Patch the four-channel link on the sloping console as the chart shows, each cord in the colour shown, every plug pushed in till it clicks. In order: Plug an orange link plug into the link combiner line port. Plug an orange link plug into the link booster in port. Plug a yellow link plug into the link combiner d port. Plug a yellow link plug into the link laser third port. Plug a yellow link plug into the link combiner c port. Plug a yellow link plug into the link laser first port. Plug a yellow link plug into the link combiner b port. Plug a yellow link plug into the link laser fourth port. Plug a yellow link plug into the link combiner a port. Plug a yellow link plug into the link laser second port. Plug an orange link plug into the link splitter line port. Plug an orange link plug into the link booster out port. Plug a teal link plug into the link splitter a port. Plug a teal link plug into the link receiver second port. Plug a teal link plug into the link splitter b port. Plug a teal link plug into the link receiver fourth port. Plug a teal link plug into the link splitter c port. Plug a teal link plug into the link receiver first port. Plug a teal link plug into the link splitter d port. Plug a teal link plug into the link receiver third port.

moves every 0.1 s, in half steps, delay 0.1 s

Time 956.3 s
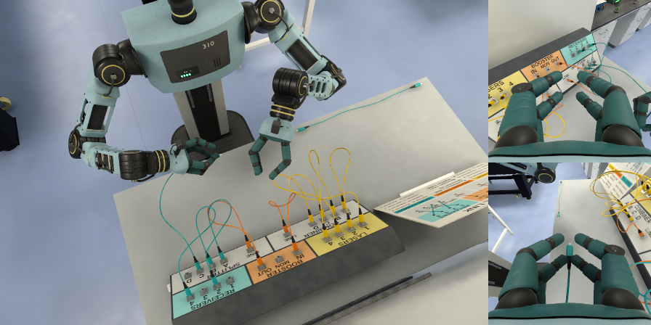C567 R469721349583546532535501406014t519485631i519515631m481509629r481489630e369734365 L508695326473550418405500531020t519518631i519482631m481482631r481518632e559721412

R493404388503584527500e518416424
R500428373505592526500e532420428
R507450360507598525500
R512464352507602525500
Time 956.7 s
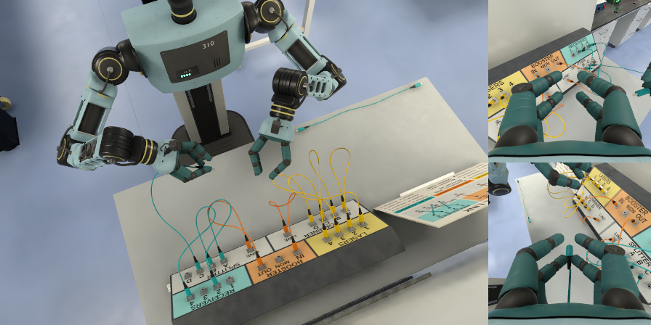C567 R467701330580560495490505401014t519485631i519515631m481509629r481489630e371720352 L508695326473550418405500531020t519518631i519482631m481482631r481518632e559721412

R517480346509604526500
R522496344510604528500
R530522348514598529500
R535552357516586528500
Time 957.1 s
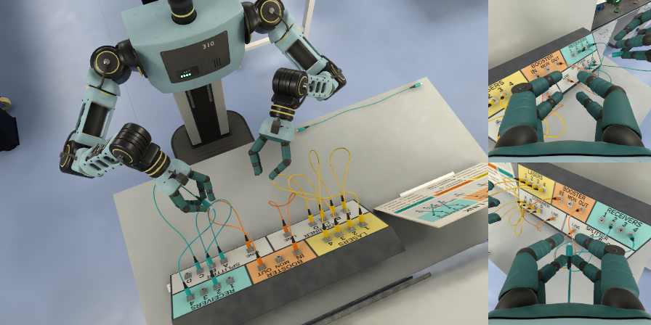C567 R469698305557572461439505421014t519485631i519515631m481509629r481489629e383709342 L508695326473550418405500531020t519518631i519482631m481482631r481518632e559721412

R538580372519568525500
R538602390520552521500
R535602412518536515500
R526588436513524513500
